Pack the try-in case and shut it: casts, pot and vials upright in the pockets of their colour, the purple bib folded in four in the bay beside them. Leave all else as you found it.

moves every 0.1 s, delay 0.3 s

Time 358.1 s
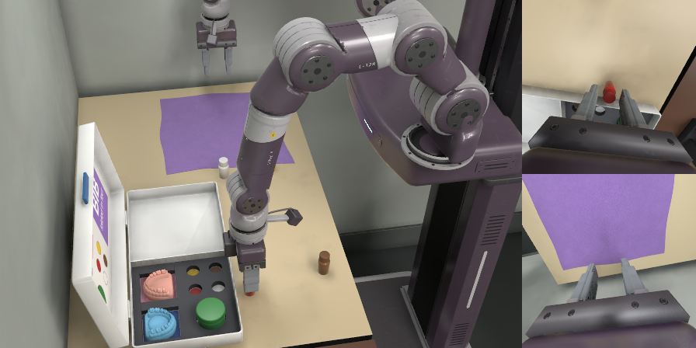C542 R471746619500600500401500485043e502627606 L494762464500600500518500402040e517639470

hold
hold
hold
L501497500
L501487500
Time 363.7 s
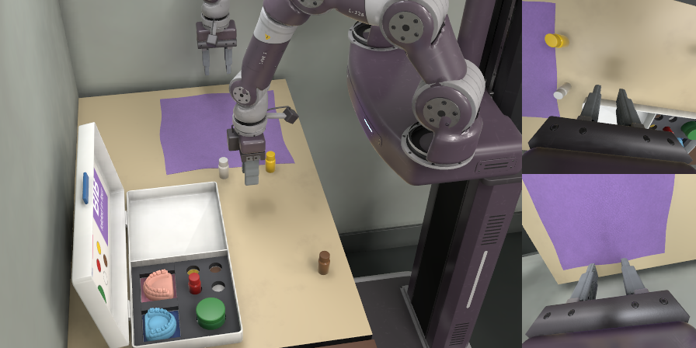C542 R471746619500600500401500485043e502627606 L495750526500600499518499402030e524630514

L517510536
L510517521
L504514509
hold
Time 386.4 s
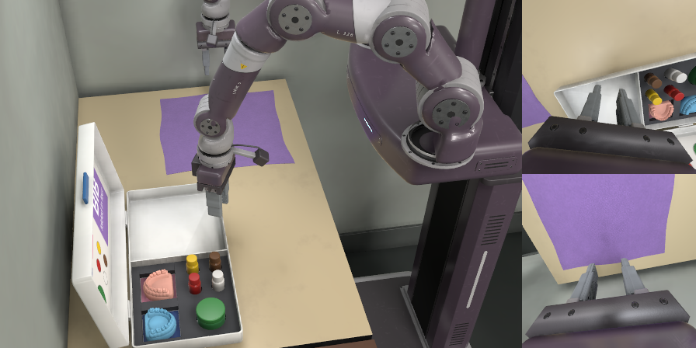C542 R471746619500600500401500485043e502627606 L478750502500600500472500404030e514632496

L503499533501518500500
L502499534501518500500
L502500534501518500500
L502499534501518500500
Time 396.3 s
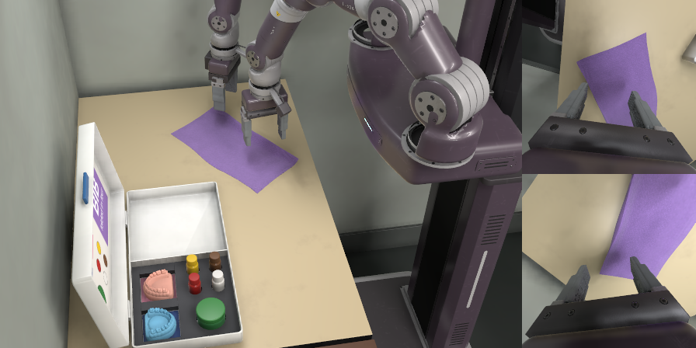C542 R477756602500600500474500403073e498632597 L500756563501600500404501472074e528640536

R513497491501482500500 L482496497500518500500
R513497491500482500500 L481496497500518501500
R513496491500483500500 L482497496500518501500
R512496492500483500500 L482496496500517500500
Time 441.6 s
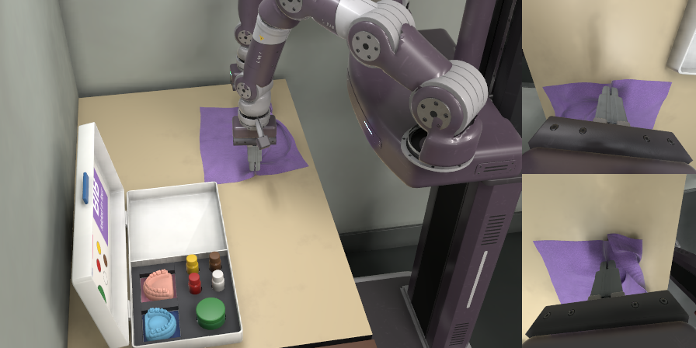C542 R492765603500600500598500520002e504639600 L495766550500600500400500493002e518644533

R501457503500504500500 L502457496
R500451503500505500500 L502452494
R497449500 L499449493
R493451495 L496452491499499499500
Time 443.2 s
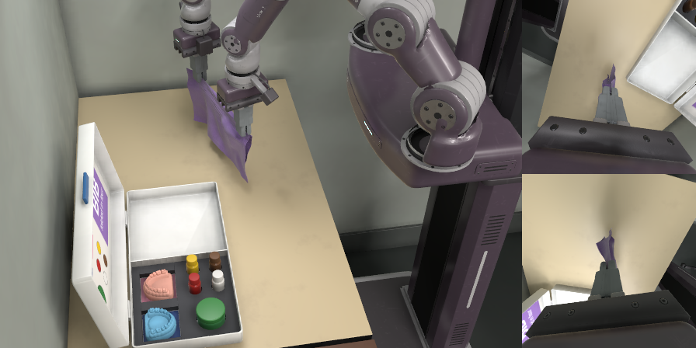C542 R461730585501600500583499556002e507621583 L489730537500600501414501449002e527617516

R483498484500491502500 L498500495500491499500
L501500497
R499498500 L503500498499499500500
hold
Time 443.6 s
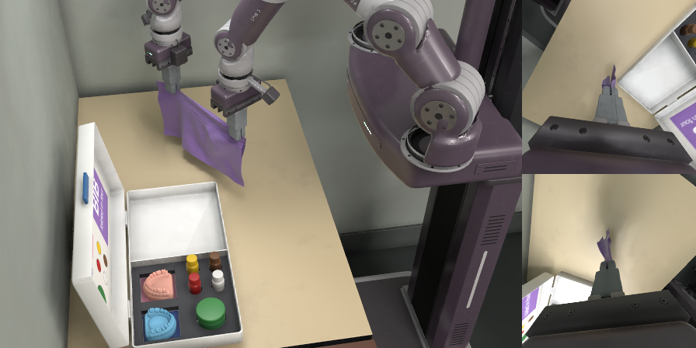C542 R447729574501600500567499574002e500628577 L486730533500600501428500431002e525617514

hold
hold
hold
hold
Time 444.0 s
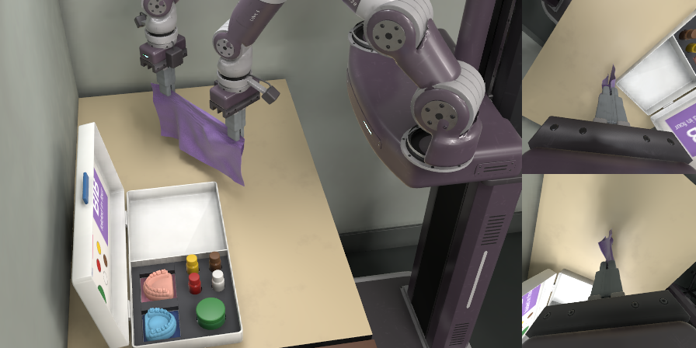C542 R446729572501600500565499576002e499628577 L486729533499600500430500429002e525617514

hold
hold
hold
hold
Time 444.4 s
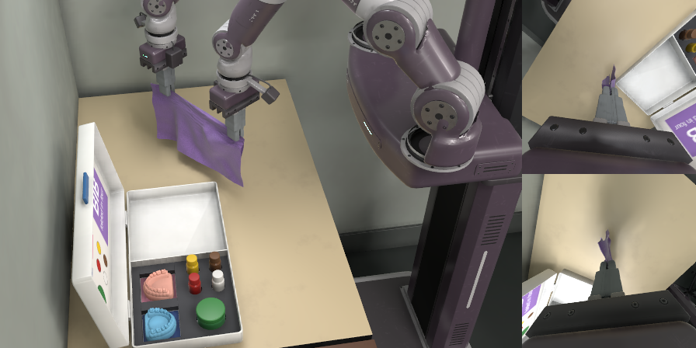C542 R445729572501600500565499576002e499628577 L485729533500600501430500429002e525617514

hold
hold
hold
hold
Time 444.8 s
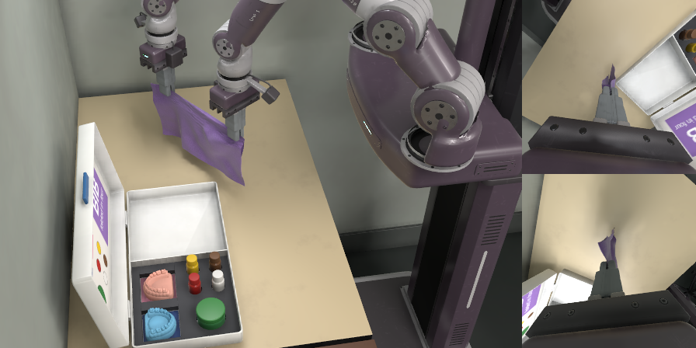C542 R445729572501600500565499576002e499628577 L486729533500600500430500429002e525617514

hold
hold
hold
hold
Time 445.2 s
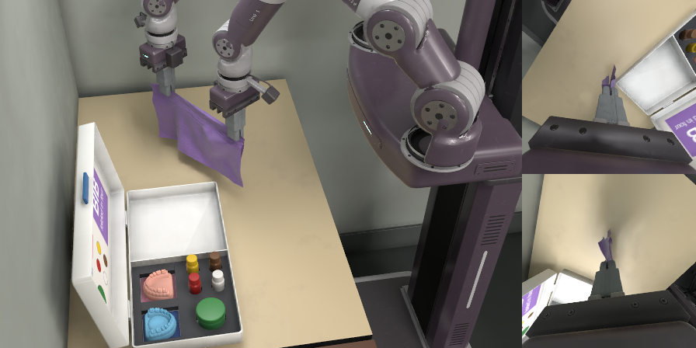C542 R445729572501600500565499576002e499628577 L486729533500600500430500429002e525617514

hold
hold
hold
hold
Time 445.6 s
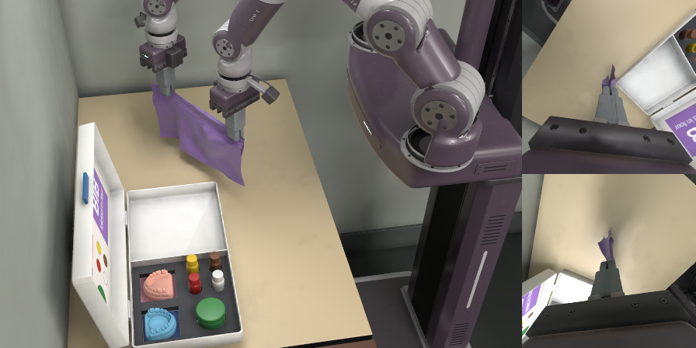C542 R445729572501600500565499576002e499628577 L486729533500600500430500429002e525617514

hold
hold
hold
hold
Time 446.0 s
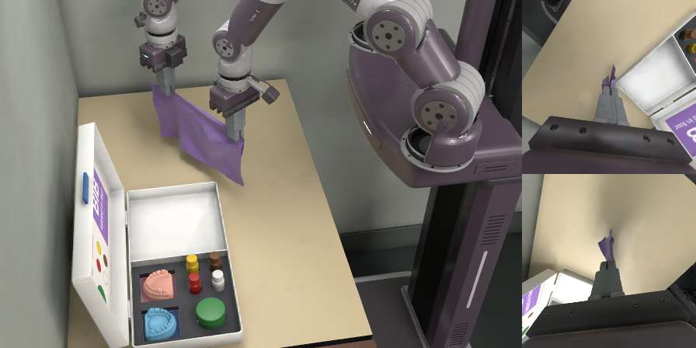C542 R445729572501600500565499576002e499628577 L486729533500600500430500429002e525617514

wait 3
R505512506 L508513504
R512525513 L515527511
R520533521 L523535519
R525535526 L528537525
R528536529 L531537527
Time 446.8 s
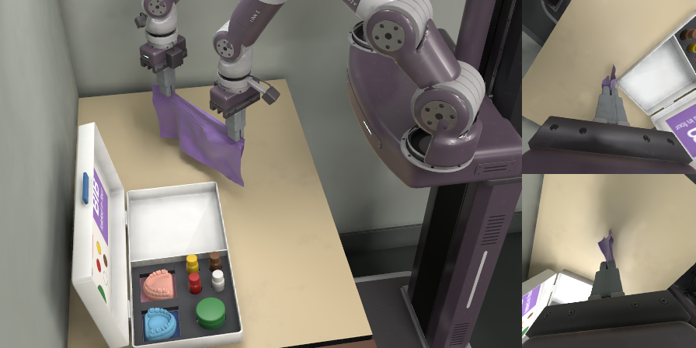C542 R446731573501600500565499576002e499629577 L486731534500600500430500428002e525618515

R529535530 L532537528
R529535529 L531537527
R528534528 L531536526
R525530525 L529533524
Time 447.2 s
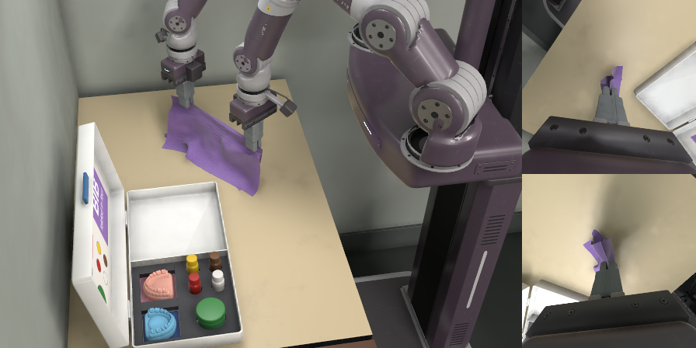C542 R456746583501600500565500576002e498633583 L496746544500600500430500428002e524627526

R522525522 L526528521
R520521519 L522523517
R516516515 L518518513
R509508509 L512511507
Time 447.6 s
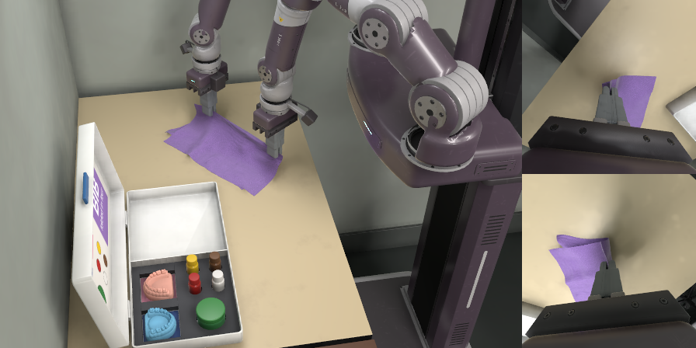C542 R468761595501600499565500576002e497641591 L508761556500600500430500428002e526638538

hold
hold
hold
R499498500501500500540 L502501498500500499540
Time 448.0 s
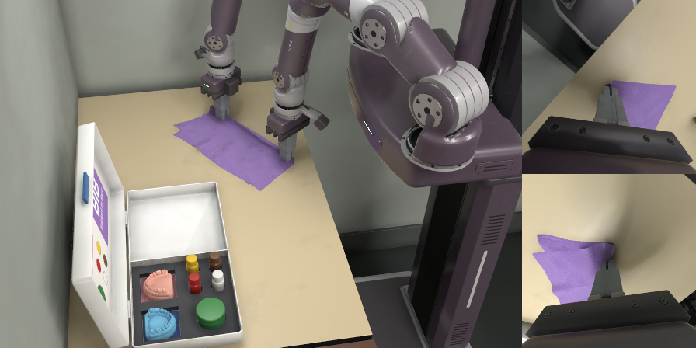C542 R474768602500600499565500576002e497645596 L514768562500600500430500428002e530645545

R499498500501500500540 L503501499500500499540
R500498499500500500540 L502500499500500500540
R501496499500500500532 L500497500500501500532
R503483499500504500500 L496485504500505500500
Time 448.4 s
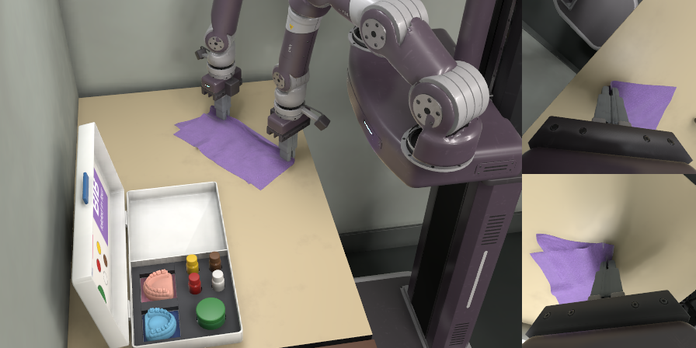C542 R474768602500600500565500576013e497645596 L515769562500600500430500428019e529645545

R504470497500510500500 L492474507500510500500
R506471495500514500500 L486473505500515500500
R509481494500517500500 L482478503500517500500
R510489494500519500500 L480487500500518500500
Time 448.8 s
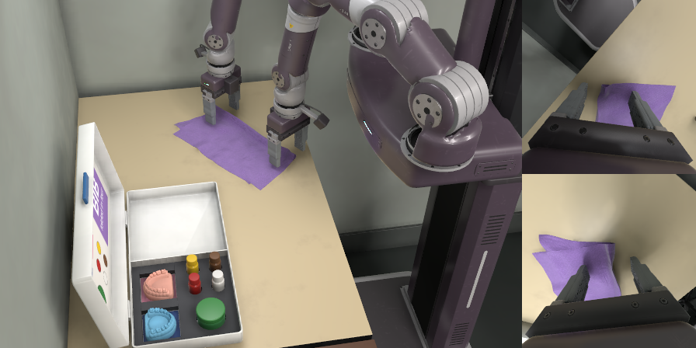C542 R474766602501600500567500574074e498643596 L514766563500600500428501431074e530643544

R509493494500519500500 L481493498499518501500
R510496494500518500500 L482496497499518501500
R510496494500518500500 L483496496500518500500
R510496493500519500500 L482497496500518500500
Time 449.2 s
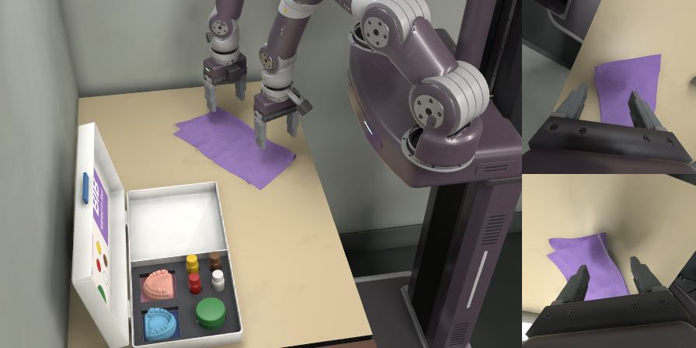C542 R477757600500600500583500556074e502634594 L507757565501600501413501450074e529638541

R511497493500519499500 L482497496500517500500
R510497494500519499500 L482497496500517501500
R510496494499518500500 L482497496500518501500
R510497494499518500500 L482497496500518500500
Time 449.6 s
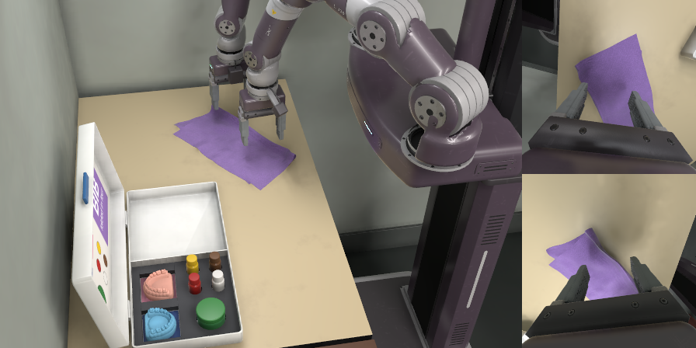C542 R481755598500600501595500531074e504632593 L498756563501600500403501475074e525639538

R511497494500519500500 L483496496500518500500
R510497493500519500500 L482496496500518501500
R510497493500518500500 L482497496500517501500
R510496494500518500500 L483497496500517500500
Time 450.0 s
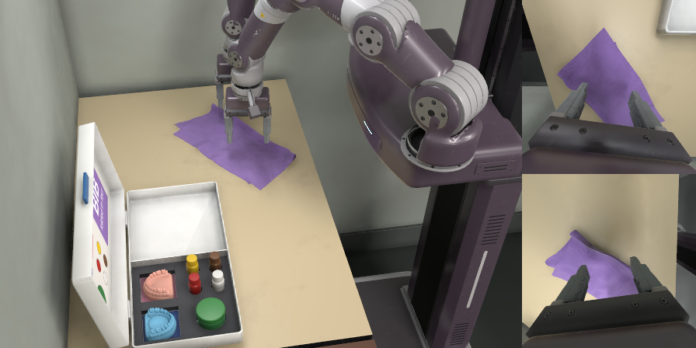C542 R485754595501600500600499503074e506630592 L490755562501600499400501502074e522641536

R510496494500519500500 L482496496500518500500
R511497494500519500500 L482496496500518501500
R510497494500518500500 L482497496500518501500
R510497494500518500500 L482497496500518500500
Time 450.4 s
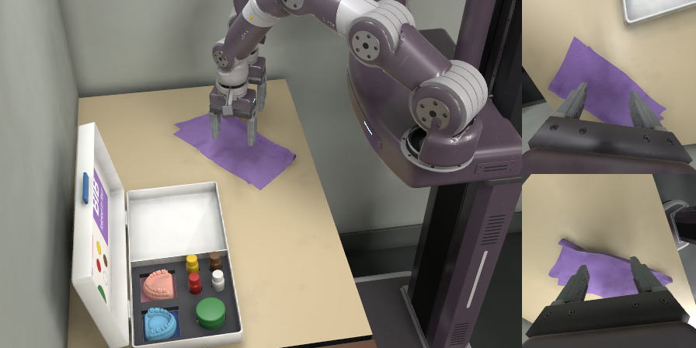C542 R489753593500600500597500475074e508628590 L482754560501600499404501528074e518643533

R510497494500519500500 L482496497500517500500
R511497493500519500500 L483497496500517501500
R509496494500517500500 L485497496500516501500
R506497496500511500500 L491497498500510500500
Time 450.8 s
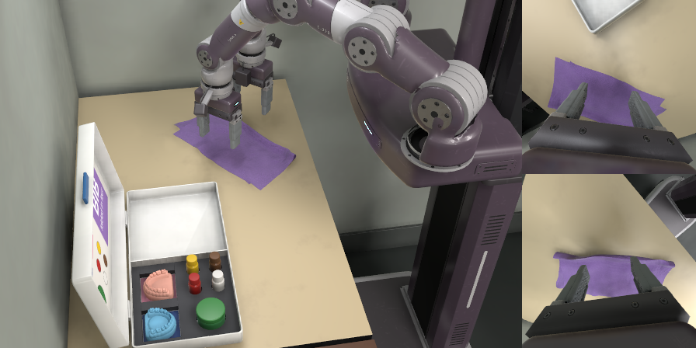C542 R493752591500600500586500449074e509627588 L474753559500600499415501553074e515647531

L497498499
hold
hold
hold
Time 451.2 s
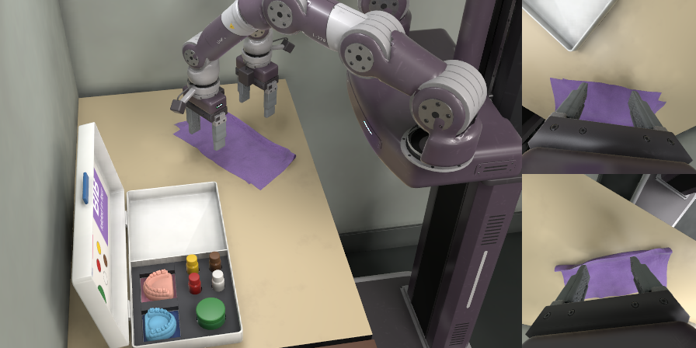C542 R496751589500600501572500430074e511626587 L468752558500600499429501570074e513650530

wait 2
R498510498 L506508508
R495521496499500500500 L511518517501500501500
R493528495 L514526523
R492530496 L514528524
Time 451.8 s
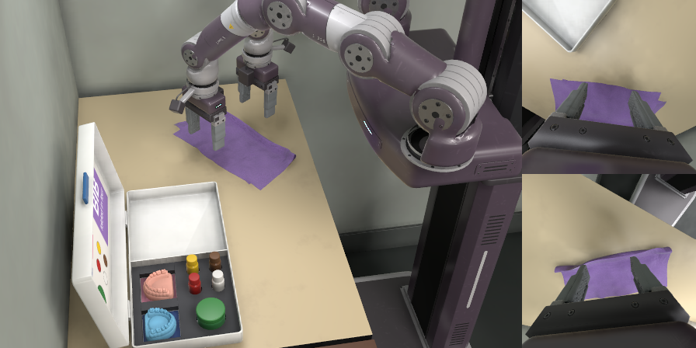C542 R496751589501600500571500430074e511626587 L467752558500600499429501570074e513650530

R495527497 L511528517501500500500
R499521498 L506525507
R501513498 L503517501
R501508499 L501509500
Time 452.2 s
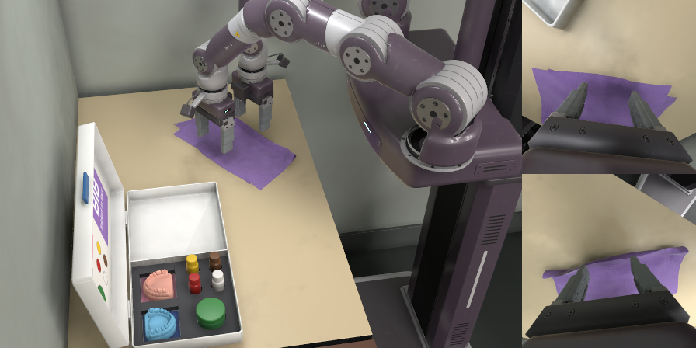C542 R493763587501600500571499430074e504636586 L472762567500600499429500570074e515659536

R501505499 L501505500
R501504500 L501504499
L501503499
hold
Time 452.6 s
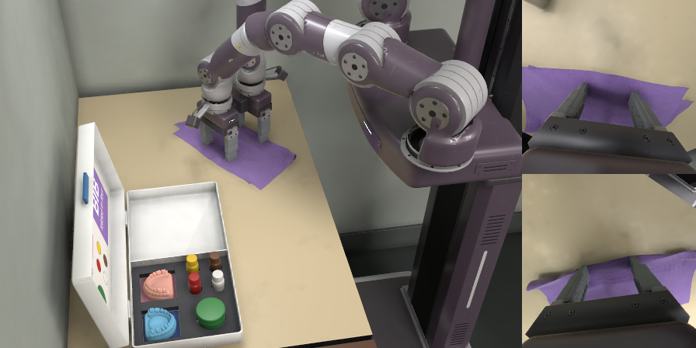C542 R493770587501600500571499430074e503643586 L474771569500600500429500570074e515666537

hold
R501504499500500500490 L501504499500500500490
R501504499500500500490 L501504499500500500490
R501504500500500500490 L501504499501500500490
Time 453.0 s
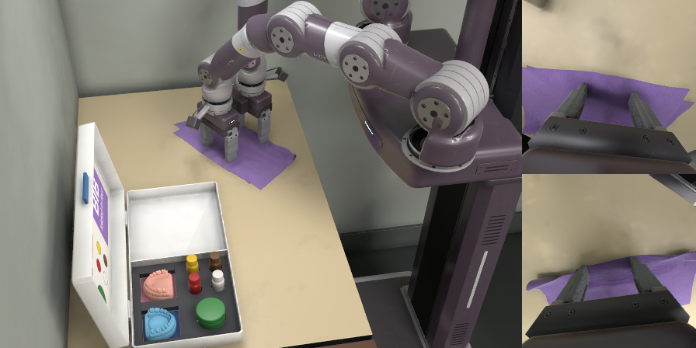C542 R493770587500600500571499430074e503644586 L474771569500600500429500570074e515667537

R501504500500500500490 L501504499501500500490
R501504500500500500490 L501505499500500500490
R501504500500500500490 L501505499500500500490
R501504500500500500490 L501504499500500500490
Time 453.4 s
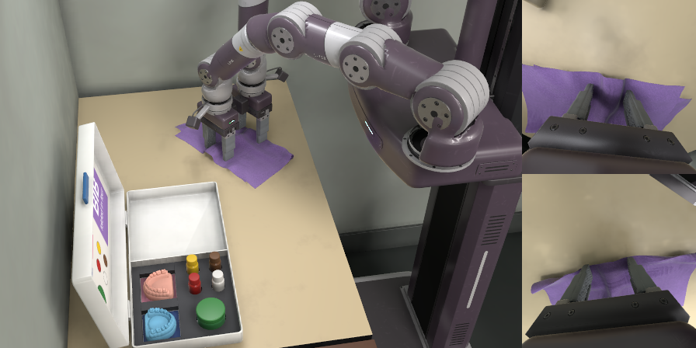C542 R493770587500600499571500430063e504644586 L474771569500600500429500570055e515668537

R501503500500500499490 L501503499501500500490
R501495500500500499490 L501495499501500500490
R501487499500500500490e496486499 L501487499500500500490e500494499
R501480499500500500490 L501480499500500500490
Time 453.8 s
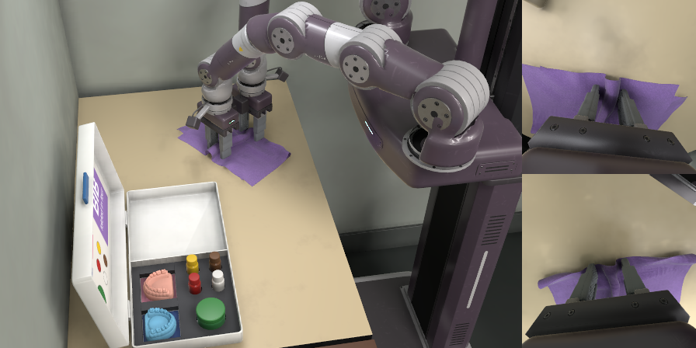C542 R493770587500600499571500430044e505644586 L474771569500600500429500570036e515668537

R502480499500500500475 L502479498500500500475
R502487499 L502486498
Le497492501
hold
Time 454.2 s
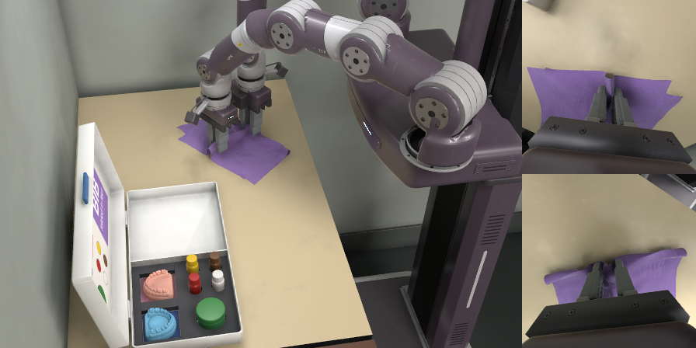C542 R493766587501600499571499430024e504639586 L473767569500600500429500570016e516664537

Le497496501
hold
hold
R501483499 L501483499
